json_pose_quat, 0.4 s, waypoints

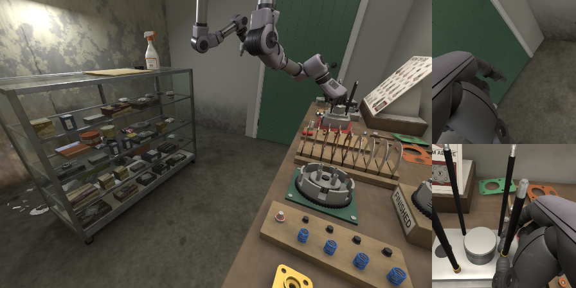R 402 -373 914, 43 11 -89, 10 -99 -7, 0, tips 15 33 108, 21 52 110, 5 44 67, -12 42 59, -28 39 54. L 430 315 1120, 0 0 -100, -100 0 0, 71, tips 15 12 123, 26 -104 124, 5 -44 75, -11 -40 66, -27 -38 60. Base. Camera -556 -788 1143, 49 74 -46, 84 -54 1
{"right": {"position": [0.402, -0.373, 0.914], "rotation": [0.047, -0.972, -0.043, -0.225], "gripper": 0.000, "thumb": [0.015, 0.033, 0.108], "index": [0.021, 0.052, 0.110], "middle": [0.005, 0.044, 0.067], "ring": [-0.012, 0.042, 0.059], "little": [-0.028, 0.039, 0.054]}, "left": {"position": [0.430, 0.315, 1.120], "rotation": [0.002, -0.707, 0.707, 0.001], "gripper": 0.071, "thumb": [0.015, 0.012, 0.123], "index": [0.026, -0.104, 0.124], "middle": [0.005, -0.044, 0.075], "ring": [-0.011, -0.040, 0.066], "little": [-0.027, -0.038, 0.060]}, "base": [0.000, 0.000, 0.000]}

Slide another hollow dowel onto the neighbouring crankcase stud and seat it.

{"right": {"position": [0.402, -0.373, 0.872], "thumb": [0.016, 0.036, 0.107], "index": [0.021, 0.048, 0.108], "middle": [0.005, 0.045, 0.066], "ring": [-0.012, 0.042, 0.060]}, "left": {"gripper": 0.072, "index": [0.026, -0.105, 0.124], "middle": [0.005, -0.044, 0.074], "little": [-0.027, -0.038, 0.059]}}
